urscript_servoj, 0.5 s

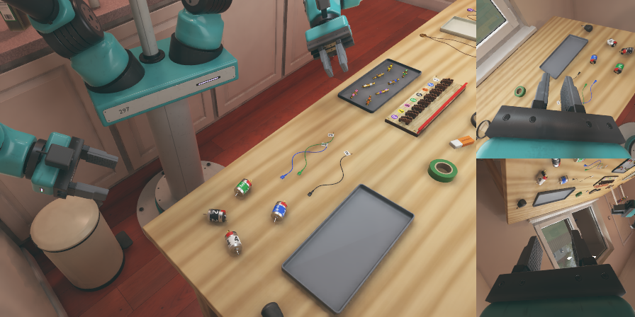R joints 14 30 100 58 49 77, 609 -266 987, 40 78 -49, -78 57 27, 52. L joints 19 21 123 121 33 -14, 574 268 1006, 84 -37 -41, -53 -72 -44, 22. Camera 1091 -230 1445, -63 29 -72, 48 88 -6
servoj([0.2437, 0.5170, 1.7462, 1.0118, 0.8568, 1.3379]) # right
rq_move(115) # right
servoj([0.3243, 0.3592, 2.1477, 2.1190, 0.5719, -0.2478]) # left
rq_move(194) # left

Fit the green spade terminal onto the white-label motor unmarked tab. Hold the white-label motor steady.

servoj([0.1302, 0.5700, 1.7000, 0.7105, 0.8220, 1.3533]) # right
servoj([0.2672, 0.3965, 2.1284, 2.2050, 0.3732, -0.3410]) # left
